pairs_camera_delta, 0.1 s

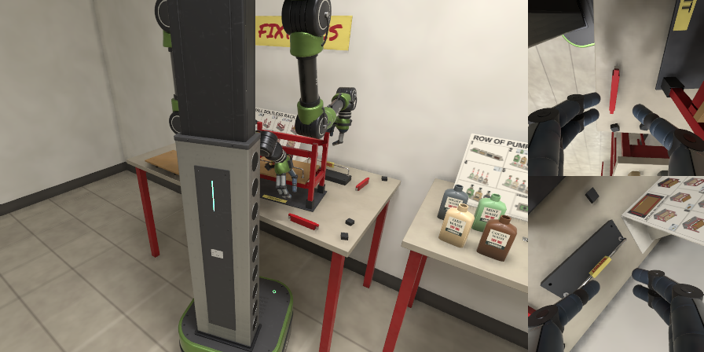R 343 -188 1555, -22 53 82, -28 -84 47, 40, tips 0 -29 145, 12 28 147, -12 28 147. L 106 63 1247, 26 93 27, 58 -38 72, 40, tips 0 29 146, 12 -27 146, -12 -28 147. Base. Camera 1477, 1 -90 -44

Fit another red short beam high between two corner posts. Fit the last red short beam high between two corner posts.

R: position x=+30 y=+16 z=+7 rotation rx=-0.5 ry=+14.0 rz=+12.4 grip=-1 thumb thumb_x=+0 thumb_y=-1 thumb_z=+0 index index_x=+0 index_y=+0 index_z=+0 middle middle_x=+0 middle_y=+0 middle_z=+0 | L: position x=+8 y=+6 z=-4 rotation rx=+0.0 ry=-0.4 rz=+0.9 grip=+1 thumb thumb_x=+0 thumb_y=+0 thumb_z=+0 index index_x=+0 index_y=+0 index_z=+0 middle middle_x=+0 middle_y=+0 middle_z=+0 | base forward=+0 left=+0 turn_left=+0.0
